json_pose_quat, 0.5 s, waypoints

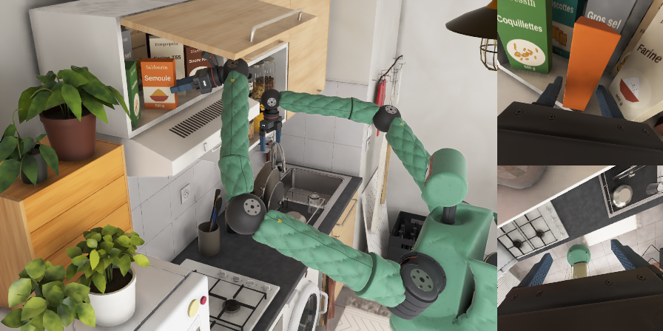R 910 -243 629, 0 0 -100, 0 -100 0, 110. L 927 308 1025, 80 55 -26, 57 -82 0, 64. Camera -254 1513 1524, 53 -73 -43, -81 -59 0
{"right": {"position": [0.910, -0.243, 0.629], "rotation": [0.000, -1.000, 0.001, 0.001], "gripper": 0.110}, "left": {"position": [0.927, 0.308, 1.025], "rotation": [0.181, -0.757, -0.235, -0.582], "gripper": 0.064}}

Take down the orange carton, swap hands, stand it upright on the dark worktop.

{"right": {"position": [0.909, -0.243, 0.630], "rotation": [0.000, -1.000, 0.001, 0.000]}, "left": {"position": [0.969, 0.338, 1.022]}}
